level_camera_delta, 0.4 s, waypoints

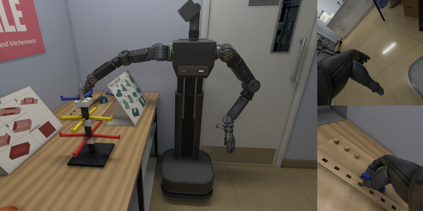R -568 546 1315, 14 97 -21, -99 15 3, 23, tips 12 22 105, 20 57 106, 5 57 105, -8 34 55, -18 33 50. L 480 835 1144, 0 100 0, 9 0 100, 81, tips 13 10 103, 18 -89 104, 3 -90 105, -11 -90 102, -24 -88 86. Base. Camera 1386, -1 39 92, 100 2 0

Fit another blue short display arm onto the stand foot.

R500500500500500500477t501508500i498491500m498491500r500500501l500500500 L500500500t500500500 B500500500
